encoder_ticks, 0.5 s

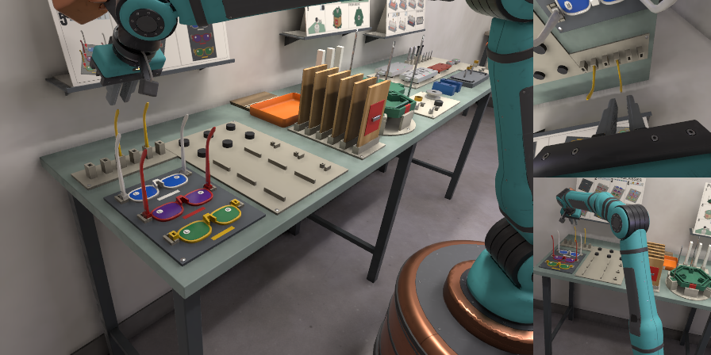R joints -5 21 81 -32 55 59, 964 -17 934, 46 -40 -79, 65 76 0, 18. Camera 668 658 1173, 0 -86 -51, -100 -4 6
1990,2284,2967,1679,2669,2721,18

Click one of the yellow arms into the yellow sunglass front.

2003,2312,2990,1662,2619,2744,18
